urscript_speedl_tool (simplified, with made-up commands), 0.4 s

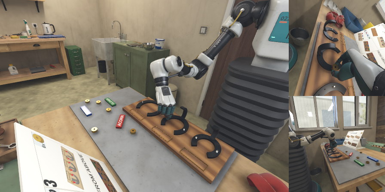R 122 391 511, 0 100 0, 28 0 -96, 10, tips 17 29 125, 15 63 126, 7 45 70, -10 41 61, -21 41 55. Base. Camera 447, 2 50 87, 100 -5 0

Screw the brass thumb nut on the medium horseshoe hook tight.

speedl(in_tool([0.000, 0.000, 0.000, 0.00, 0.00, 0.00]), a=5)
rq_move(218)
set_thumb([-0.030, -0.003, 0.000])
set_index([0.027, 0.003, 0.000])
set_middle([0.000, 0.000, 0.000])
set_ring([0.000, 0.000, 0.000])
set_little([0.000, 0.000, 0.000])
set_base([0.000, 0.000, 0.000])
